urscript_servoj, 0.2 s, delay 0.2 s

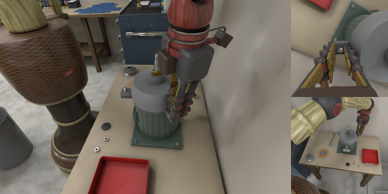R joints 5 45 28 48 3 63 117, 777 -51 906, -7 5 -100, -83 55 8, 20. Torso joints 254. Camera 881 -316 1191, -45 60 -66, 83 55 -6
servoj([0.0870, 0.7924, 0.4899, 0.8311, 0.0524, 1.0930, 2.0389])
rq_move(216)
set_torso([0.254])

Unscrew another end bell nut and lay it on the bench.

servoj([0.0824, 0.7990, 0.4828, 0.8475, 0.0489, 1.0783, 2.9027])
rq_move(238)
